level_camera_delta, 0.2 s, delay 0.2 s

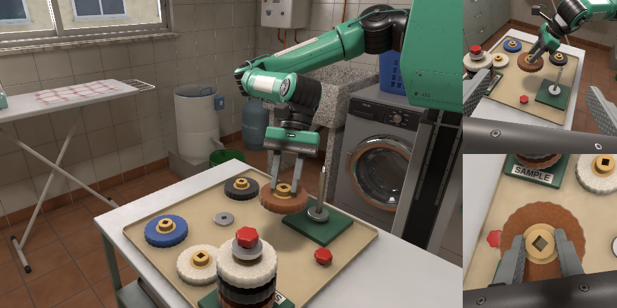R 110 373 602, -19 85 -49, -93 0 36, 33. L 408 142 437, -79 36 50, 54 4 84, 110. Base. Camera 533, 0 44 90, 100 1 0

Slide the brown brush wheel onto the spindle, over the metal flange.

R553431534500468499467 B500500500
